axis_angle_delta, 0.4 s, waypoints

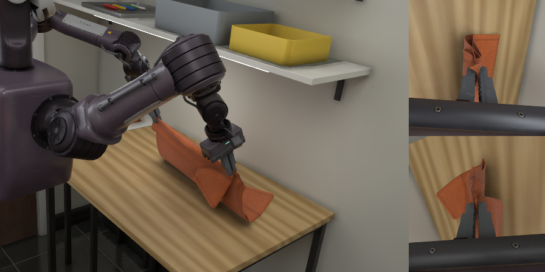R 498 -306 178, 41 -9 -91, -88 20 -42, 4. L 588 103 178, 41 -9 -91, 89 -20 42, 5. Base. Camera -406 -981 722, 70 61 -37, 68 -72 10

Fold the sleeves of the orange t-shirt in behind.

right position: 0.1 0.0 0.2; rotation: -0.27 -0.96 -0.08 0.2; gripper: 0.0
left position: 0.1 0.0 0.1; rotation: -0.28 -0.94 -0.22 0.1; gripper: 0.6
base: 0.0 0.0 0.0
